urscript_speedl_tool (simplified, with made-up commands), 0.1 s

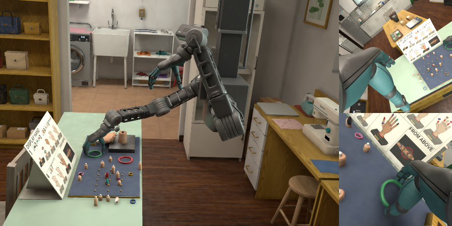R -349 952 1818, -1 100 0, -91 -1 -42, 72, tips 15 6 124, 21 92 125, 4 93 125, -12 87 122. L 14 418 1413, 0 100 0, 100 0 7, 96, tips 15 12 123, 21 -106 124, 4 -106 125, -13 -107 122. Base. Camera 980, 2 35 94, 100 -7 0

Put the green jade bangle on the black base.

right: speedl(in_tool([-0.006, -0.014, -0.092, 0.00, 0.00, -0.13]), a=5)
right: rq_move(105)
right: set_thumb([0.000, 0.000, 0.000])
right: set_index([0.000, 0.000, 0.000])
right: set_middle([-0.001, -0.013, 0.002])
right: set_ring([0.000, 0.000, 0.000])
left: speedl(in_tool([0.000, 0.000, 0.000, 0.00, 0.00, 0.00]), a=5)
left: rq_move(0)
left: set_thumb([0.000, 0.000, 0.000])
left: set_index([0.000, 0.000, 0.000])
left: set_middle([0.000, 0.000, 0.000])
left: set_ring([0.000, 0.000, 0.000])
set_base([0.000, 0.000, 0.00])
